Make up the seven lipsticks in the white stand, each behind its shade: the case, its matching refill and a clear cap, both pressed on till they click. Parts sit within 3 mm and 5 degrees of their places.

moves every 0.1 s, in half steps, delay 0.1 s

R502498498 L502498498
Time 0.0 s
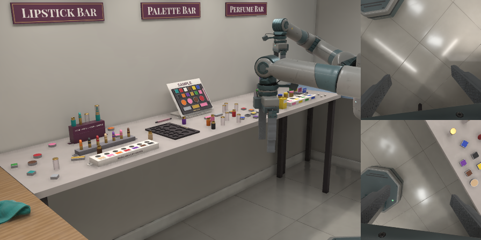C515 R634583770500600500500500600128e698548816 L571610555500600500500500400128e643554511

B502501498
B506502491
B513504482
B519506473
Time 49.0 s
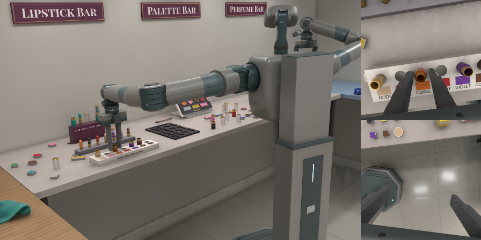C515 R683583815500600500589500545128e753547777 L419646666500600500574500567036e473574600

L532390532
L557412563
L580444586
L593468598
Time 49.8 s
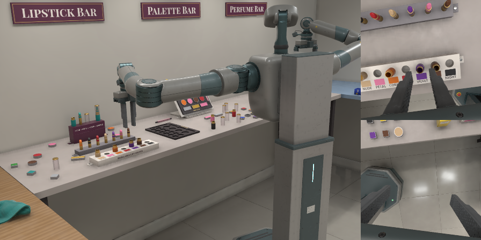C515 R684583815500600500589500545128e753547777 L437626686499600499574501567036e468571608

L609498602
L609500600
L611500598
L611500596
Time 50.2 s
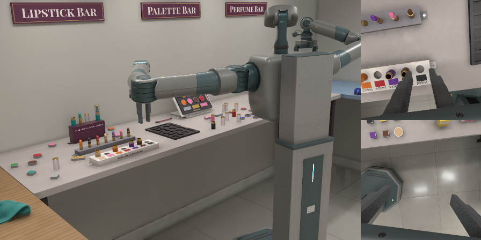C515 R684583815500600500589500545128e753547777 L454626703499600499574501567036e462569619

Re500500500 L614498594e465480609
L616498592
L616496590
L616498588
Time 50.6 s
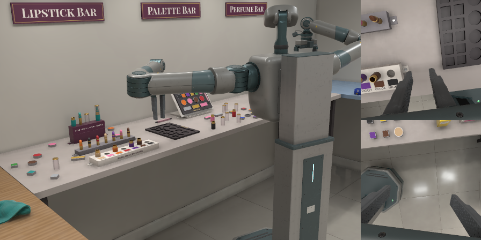C515 R684583815500600500589500545128e753547777 L471626719500600500574501567036e456566636

L618498589
L619500587e491474646
L621498585
L621498583
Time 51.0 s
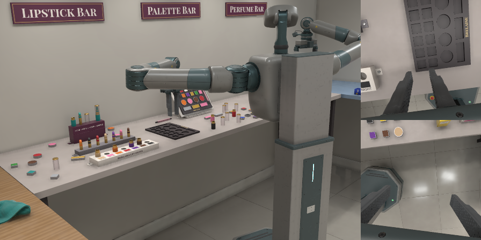C515 R684583815500600500589500545128e753547777 L489626733500600499574501567036e452563657

L623498581
L623498579
L624500577e536482657
L626500576
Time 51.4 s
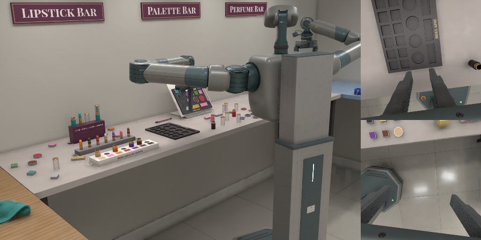C515 R684583815500600500589500545128e753548777 L508626747499600499574501567036e454559682

L626504574
L624510571
L617524564
L604538555e564514619
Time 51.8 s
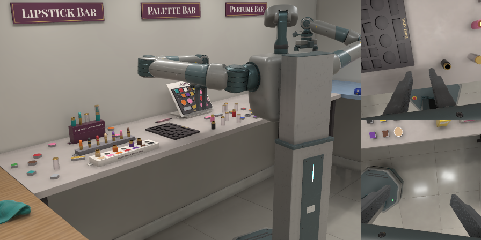C515 R684584815500600500589500545128e753547777 L528627759499600499574501567036e461557707

L576548539
L548550522
L523536511
hold
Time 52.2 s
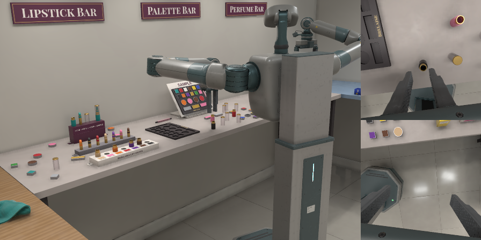C515 R684584815500600500589500545128e753547777 L541634767500600499574501567036e470560723

hold
L500502498
hold
hold
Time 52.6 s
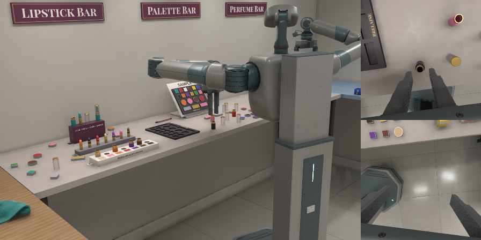C515 R684583815500600500589500545128e753547777 L543636768500600500574500567036e470562724

hold
hold
L497498496
hold
L497498496
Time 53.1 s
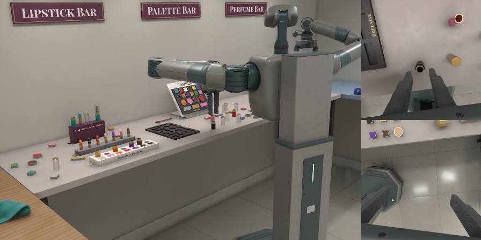C515 R684584815500600500589500545128e753548777 L543636768500600500574500567036e470562724

hold
hold
hold
L498522496
L498546496
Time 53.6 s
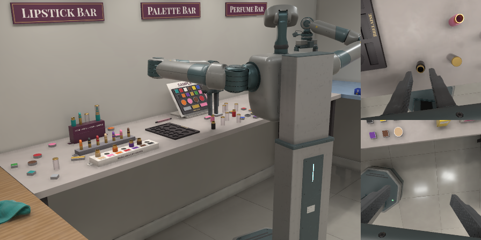C515 R684584815500600500589500545128e753548777 L542636768500600500574500567036e470562724

L498570496
L498578496
L498570496
L498554496
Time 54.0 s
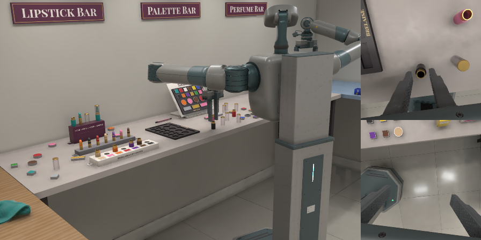C515 R684584815500600500589500545128e753547777 L542647768500600499574500567036e470568724

L500532498
hold
L498506498
hold
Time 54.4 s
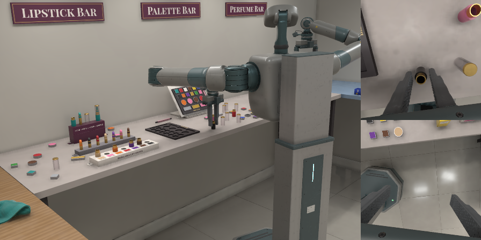C515 R684584815500600500589500545128e753548777 L542652768500600500574500567036e470573724

hold
hold
L500498496500500500464
hold
hold
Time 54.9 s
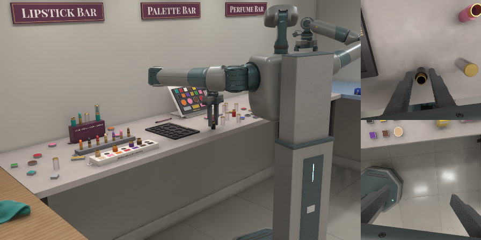C515 R684584815500600500589500545128e753548777 L542652767500600500574500567030e470573724

hold
L498494498
L496472498e498476500
L491446495
L468420484
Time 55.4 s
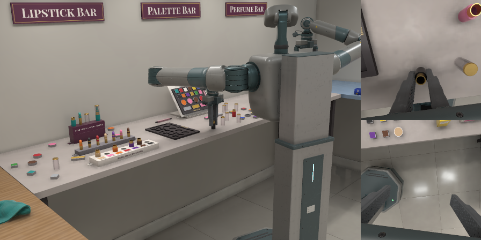C515 R684584815500600500589500545128e753548777 L542652767500600500574500567024e470572724

L441410471
L411424455
L390446443
L377470433e438488362
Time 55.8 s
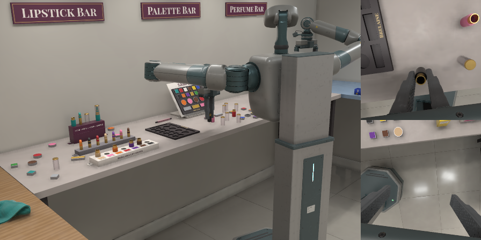C515 R684584815500600500589500545128e753548777 L535639764500600500575500567024e465564716

L374484428e445492354
L374492422
L377496421
L377498417
